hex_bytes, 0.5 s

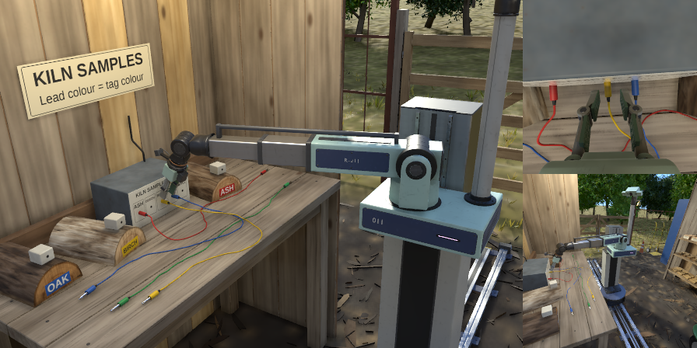R -364 719 1646, -37 89 27, 58 0 81, 34. Base. Camera 1680, -1 37 93, 100 4 0

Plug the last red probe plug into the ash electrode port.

8DBC5D4A865380EB2DA5E800800800
